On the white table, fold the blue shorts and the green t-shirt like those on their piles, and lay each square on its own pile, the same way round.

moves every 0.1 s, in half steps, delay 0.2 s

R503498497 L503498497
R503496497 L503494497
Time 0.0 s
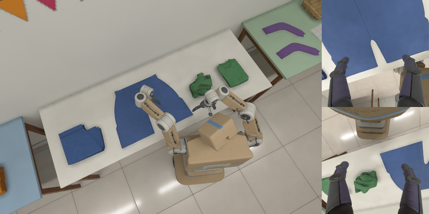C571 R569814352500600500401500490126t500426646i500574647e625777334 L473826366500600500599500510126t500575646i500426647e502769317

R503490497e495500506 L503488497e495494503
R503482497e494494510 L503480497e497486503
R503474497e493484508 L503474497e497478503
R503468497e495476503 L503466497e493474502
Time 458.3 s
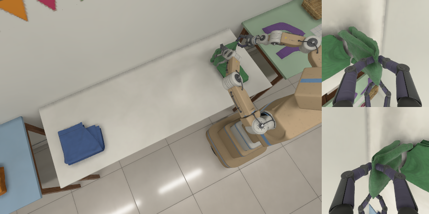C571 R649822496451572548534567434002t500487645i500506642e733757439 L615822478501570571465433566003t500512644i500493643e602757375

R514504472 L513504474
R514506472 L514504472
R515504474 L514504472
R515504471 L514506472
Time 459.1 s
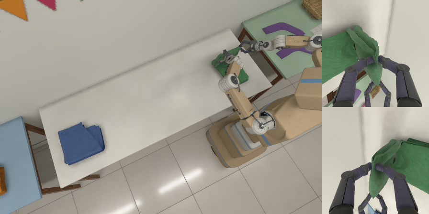C571 R654825485451572548534567434002t500487645i500506642e741756441 L620825467501570572465433566003t500512644i500493643e596755371

R510502482 L507502483
hold
hold
hold
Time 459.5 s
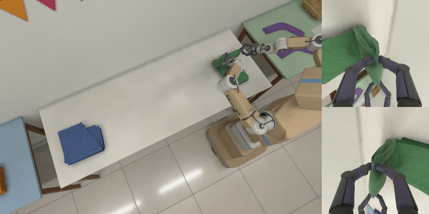C571 R657827481451572548534567434002t500487645i500506642e744756442 L623827463501570572465433566003t500512644i500493643e594755370

hold
hold
L501496498
hold
hold
L501498498
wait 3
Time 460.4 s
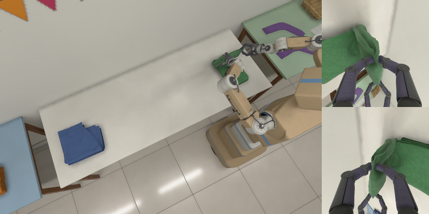C571 R657827481451573548535567434002t500487645i500506642e743756442 L623827463501570571465433566003t500512644i500493643e594755370

R506506487 L506504487e500502500
R513514477 L511512475e498500499
R515516471 L515516471502500501500
R515518471 L515518471
R514518472e499504502 L515518471
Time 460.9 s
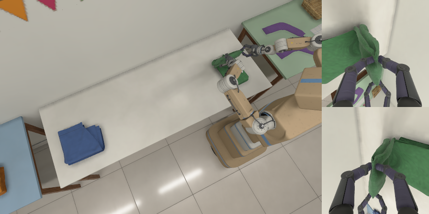C571 R658828479451572548534567434002t500487645i500506642e744757442 L624828461501570571465433566003t500512644i500493643e594754370

R514516472500500497500 L514516472
R514516472 L514516472
R515518474500500500500 L514518472
R515518474 L514518472
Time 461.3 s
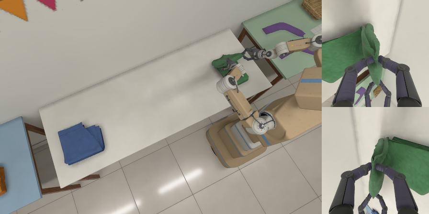C571 R661833473451573548535567434002t500487645i500506642e746757443 L627833455501570572465433565003t500512644i500493643e593756369

R514520472 L514520472
R513520474 L513520474
R513520474 L513520474
R514520472 L514520472
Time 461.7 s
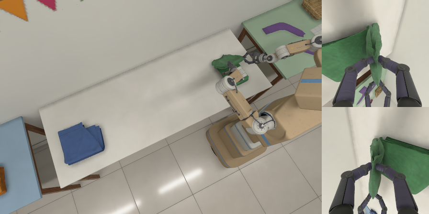C571 R664837468451573548535567434002t500487645i500506642e747760443 L630837449501570572465433565003t500512644i500493643e592758369

R514520472 L514520472
R514520472 L515520474
R515520474 L514520475
R514520475 L514522472e506510502
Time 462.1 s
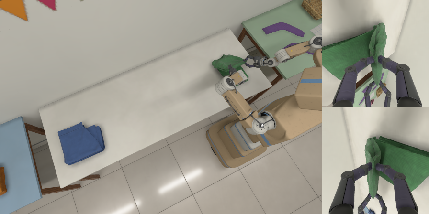C571 R667842462451573548535567434002t500487645i500506642e747763444 L633842444501570572465433565003t500512644i500493643e592761370

R513518474 L513520474
R513518474 L514518475
R511516478 L511516478
R511516478 L511516478
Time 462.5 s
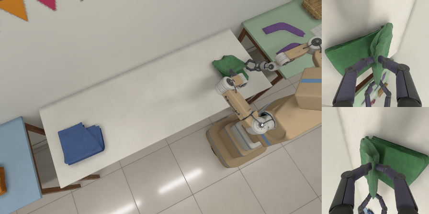C571 R670847457451573548535567434002t500487645i500506642e747766444 L635847439501570572465433565003t500512644i500492643e593764371

R510514477 L510514480
R510514480 L511516478
R510516480 L511516478
R511516478e493508499 L511516478
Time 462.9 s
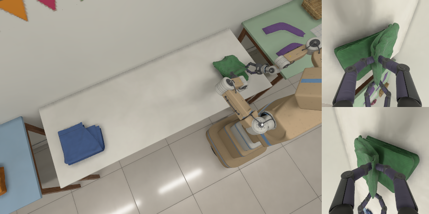C571 R672851453451573548535567434002t500487645i500506642e747769444 L638851435501570572465433565003t500512644i500493643e593767371

R510514480e493508499 L510514480
R505506486 L506506487
R502500494 L502500494
hold
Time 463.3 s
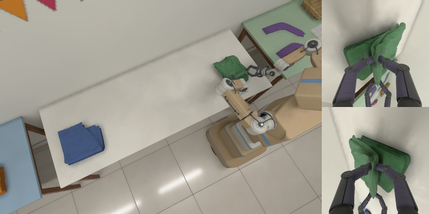C571 R674855449451573548535567434002t500487645i500506642e746771444 L640855430501570572465433566003t500512644i500492643e594770372

hold
hold
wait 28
R504500493502500501500 L502498494
R506504490 L506502490502500501500
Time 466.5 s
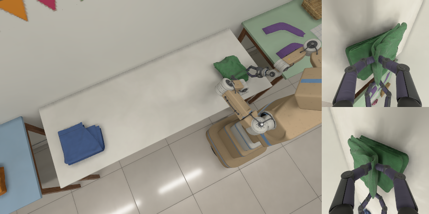C571 R675856448451573548535567434002t500487645i500506642e746772444 L640856430501570572465433565003t500512644i500492643e594771372

R508504488503500503500 L508504488504500501500
R506502490 L506504490
R506504487504502501500 L506504490502500501500
R506506487504502501500 L508504488503500503500
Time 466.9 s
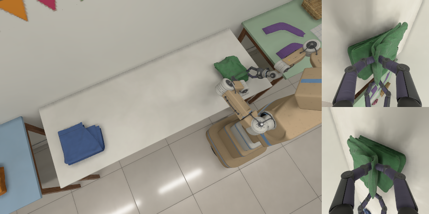C571 R676857447450572549534568435002t500487645i500506642e747773444 L641857429500568573466432564003t500512644i500493643e595772372

R505504488503500503500 L508504488
R506502490503500503500 L508504488503502503500
R506504490 L506504490
R505504488502500501500 L506504490504500501500
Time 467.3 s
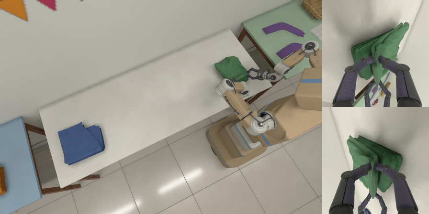C571 R677858445450570551533570437002t500487645i500506642e746775444 L642858427500567574466430563003t500512644i500493643e596774373

R505504488504500501500 L506504490
R504502490 L504504490
R502500491502500501500 L504502493502500501500
hold
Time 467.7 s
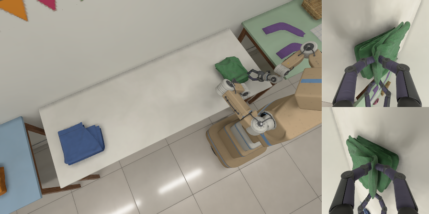C571 R678860443449568552533572438002t500487645i500506642e746778444 L644860425499566575467429562003t500512644i500493643e597776373

L501496498
hold
hold
hold
hold
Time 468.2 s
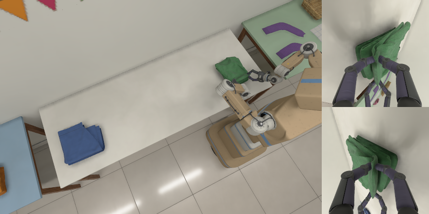C571 R678860443449568552533572439002t500487645i500506642e746778444 L644860425499565576468428562003t500512644i500493643e597777374

R498496499
hold
R498496496
hold
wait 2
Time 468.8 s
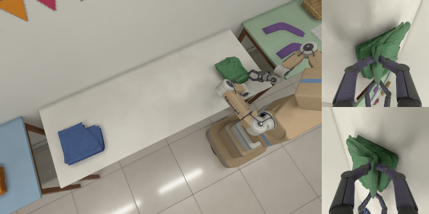C571 R678860443449568552532572438002t500487645i500506642e746778444 L644860425499565576468428562003t500512644i500493643e597777374

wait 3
R501498496 L501498496502500501500
R502500494502500501500 L502502494
R502502494 L504502493503500500500
R502500494504500501500i500476486 L504502493
Rt500513493i500486493 L502500494502500501500t500488494i500516492
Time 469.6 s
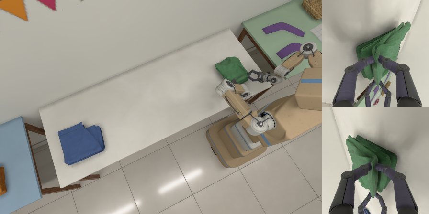C571 R678861442449568553532572439002t500487645i500506642e746778444 L644861424499565576468428561003t500512644i500493643e597778374

R501498496500500500500t500496499i500507501 Lt500505500i500495501
Rt500484501i500522504 Lt500517501i500479503
R500496497t500482501i500526504 Lt500518501i500476503
Rt500485501i500522503 Lt500516501i500478502
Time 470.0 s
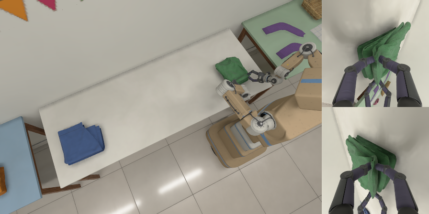C571 R679861442448567553532573440006t500485644i500508643e745779443 L644861424498564577468427560007t500515645i500491644e598779374

Rt500494500i500510501 Lt500506501i500488502
Rt500499500 Li500489502
Rt500501500 Lt500499500i500489502
Ri500503501 Li500489502
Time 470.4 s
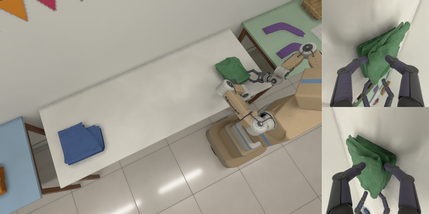C571 R679861442448567553532573440043t500468646i500528646e746779443 L644861424498564577468427560040t500532646i500475645e598778374

Ri500504501 Li500488502
Li500488502
Ri500504501 Li500488502
Li500499500
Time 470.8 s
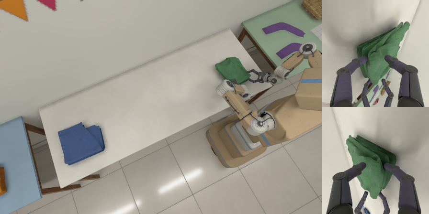C571 R679861442448567553532573440043t500469646i500529646e746779444 L644861424498564577468427560043t500531646i500471646e598778374

L503496497i500505499
Li500507499
R498496496i500504501
hold
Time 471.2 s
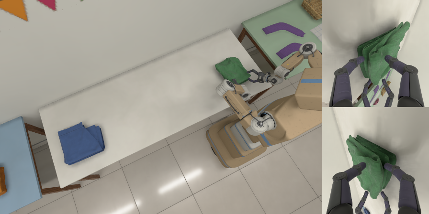C571 R679861442448567553532573440043t500469646i500529646e746779444 L644861424498564577468427560048t500531646i500466647e598779374

R501496496i500504501 L501496496
R505496488 L504496490
R507496483498500499500 L507496483498500499500
R507496480i500499500 L510496480497500497500e498510496
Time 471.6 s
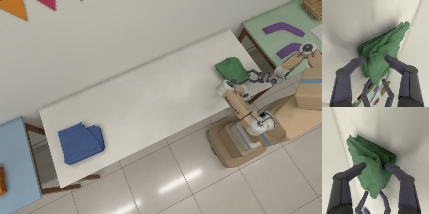C571 R679861441448567553532573440045t500469646i500531647e746779443 L645861423498564577468427560044t500531646i500470646e598779374

R509496478497500497500 L510496480e500514494
R509496478i500497499 L510496480497500500500e500518497
R509496478497500500500 L510494480496500499500
R507492480496500499500 L510490482494500498500
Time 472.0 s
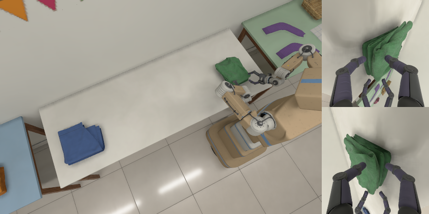C571 R681861438449569552533571438046t500469646i500532647e747784443 L646861419499565576467428562044t500531646i500470646e597782373

R505484483493502496500 L509486484494498498500
R505482483493502496500 L507484483494498498500
R506484484495500496500e473484497 L506484484494500498500
R506484484495500496500e472472499 L508484485494500498500
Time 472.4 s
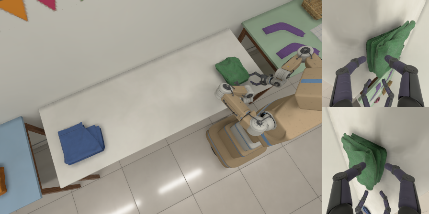C571 R682859434450572549534568435044t500469646i500530647e745788442 L648859416500569573466432565044t500531646i500470646e597786372

R506482487494500495500e476468497 L508482485494500498500
R505488491
R502494494 L501494496498500499500
hold
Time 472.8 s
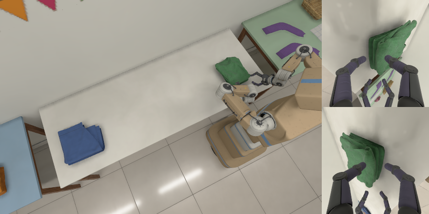C571 R683857431452575546536564433044t500469646i500530646e740783442 L649857413502572570464435567044t500531646i500470646e598786373

hold
hold
R503478503495506493500t500495500i500505500e490462502 L494478498490494502500t500505500i500495500e514464518
R506460508488510487500t500492500i500508500e485424502 L486460498479488503500t500508500i500492500e521426521
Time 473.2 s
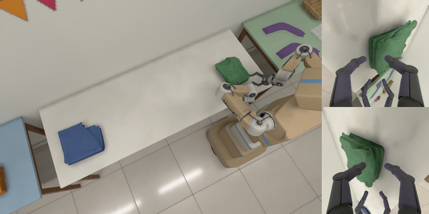C571 R683856431452575546536564432044t500469646i500530646e739782442 L649857413502572569464436568044t500531646i500470646e598786373

R509454511488512484500e493412502 L480452498475486504500e515412519
R509454511486512482500e501416498 L480452498475486504500e511410509
R509454511486512482500e510420495 L480452498475488504500e503416500
R509452514485512484500e517424493 L477452501473488503500e498420490
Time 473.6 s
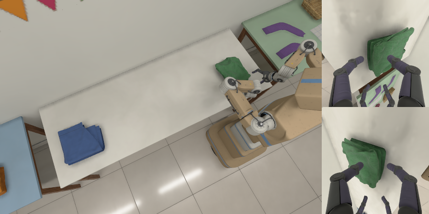C571 R685849434463582543537555425058t500462646i500537647e736770442 L646849413496581558460445573058t500538646i500463646e601774376

R510446525482510484500e536422492 L468444506473490500500e482420478
R512440535479508484500e550426491 L458438511473494497500e472418465
R512434540475508486500e553440491 L451434516473496495500e473424461
R514434542475506486500 L450434514471496493500e484436464
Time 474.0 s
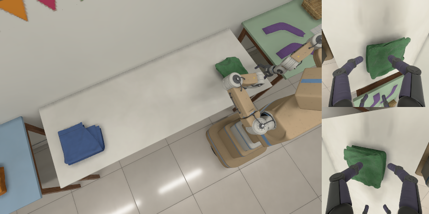C571 R688839438476591535536541416060t500461646i500538646e740752440 L639839414491591541454459579060t500539646i500462646e601755374

R515436540475506486500 L451436513471496493500e497446473
R514440536477508487500e507460483 L454438513473496495500
R507462519485504492500e496468483 L472460507484496497500
R503484505
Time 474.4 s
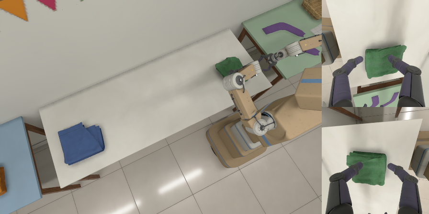C571 R691826447487597518535522409060t500461646i500538646e750741438 L629826417494597522450479584060t500539646i500462646e597740366

hold
hold
hold
hold
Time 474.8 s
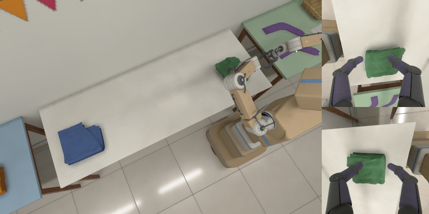C571 R691823449490598514534517408060t500461646i500538646e750737436 L626822418495598517449483584060t500539646i500462646e598738365

hold
R503500497
L500500497
hold
L500498497
hold
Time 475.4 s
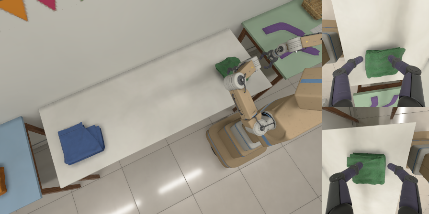C571 R691823449490598514534517408060t500461646i500538646e750737436 L626823418495598517449483584060t500539646i500462646e598738365

R502496494t500488500i500512500 L501496493t500512500i500488500
R505496488498500499500t500476500i500524500 L500496484499502502500t500524500i500476500
R509494484t500466500i500534500 L500496479497502500500t500534500i500466500
R510494482500500497500t500475500 L499496477t500525500
R512496484t500488500 L500496479t500512500
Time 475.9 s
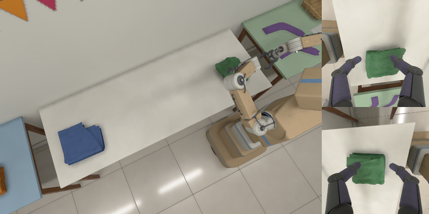C571 R692823448490599514534516408079t500451646i500547647e750737436 L626823417495598517450483585080t500549646i500453647e598738365

R512496484498498499500t500495499 L499496477497500500500t500505499
R512496484498498499500i500501500 L500496479497502500500
R509496484 L500496479e497490492
R509494484498500499500t500500501 L500496479497502500500t500499500e498486490
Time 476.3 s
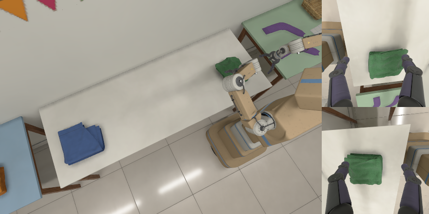C571 R694822445491599513535516408126t500427646i500573647e752736436 L626822412495599515450484585126t500573646i500427646e596737363

R510494482498498499500t500501501 L499494477t500499500e499486492
R510496482498498499500 L501494477e498490490
R510496482t500501500 L501496477498500499500e495496493
R510496482497500497500 L500496479
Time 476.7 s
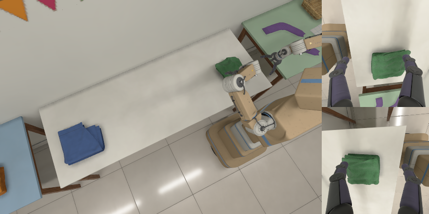C571 R696822442492599512536515408126t500425646i500574647e753735436 L626822408495599514451486586126t500575646i500426646e595734361

R509496484 L500496479497502500500
R509496484500498497500 L499496477
R512496484500498497500 L500496479497500500500
R510496482 L500496479
